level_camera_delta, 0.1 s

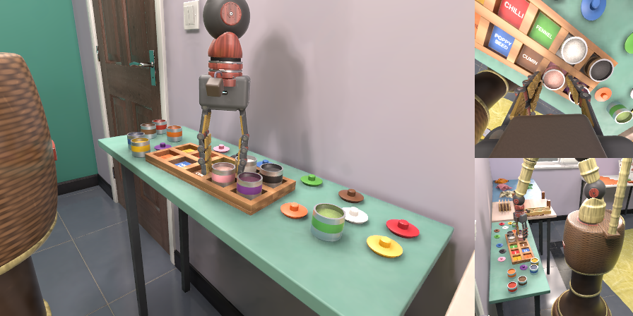R -21 215 537, 0 100 0, 99 0 -13, 58. Camera 275, 1 35 94, 100 -4 0

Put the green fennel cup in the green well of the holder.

R501484499
